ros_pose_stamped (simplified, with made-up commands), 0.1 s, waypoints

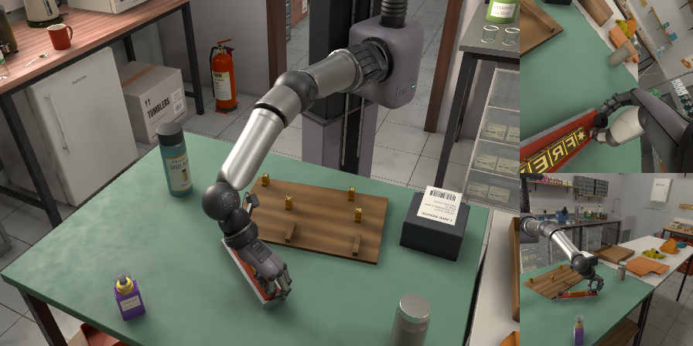R 331 -656 42, 0 -1 -100, 97 23 0, 32, tips 13 17 104, 20 62 106, 5 62 105, -9 34 56. Base. Camera 800 -1006 749, -65 47 -59, 62 79 -5
pose: {position: {x: 0.3309, y: -0.6560, z: 0.0417}, orientation: {x: 0.619, y: 0.785, z: -0.003, w: 0.001}}
gripper: {position: 0.0321}
thumb: {thumb_x: 0.0125, thumb_y: 0.0171, thumb_z: 0.1043}
index: {index_x: 0.0196, index_y: 0.0617, index_z: 0.1055}
middle: {middle_x: 0.0053, middle_y: 0.0618, middle_z: 0.1050}
ring: {ring_x: -0.0086, ring_y: 0.0341, ring_z: 0.0557}
base: {forward: 0.0000, left: 0.0000, turn_left: 0.000}

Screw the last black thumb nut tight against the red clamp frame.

pose: {position: {x: 0.3326, y: -0.6553, z: 0.0421}, orientation: {x: 0.623, y: 0.783, z: -0.002, w: 0.001}}
gripper: {position: 0.0323}
thumb: {thumb_x: 0.0124, thumb_y: 0.0174, thumb_z: 0.1043}
index: {index_x: 0.0205, index_y: 0.0627, index_z: 0.1054}
ring: {ring_x: -0.0086, ring_y: 0.0342, ring_z: 0.0558}
base: {forward: 0.0002, left: -0.0006, turn_left: 0.000}
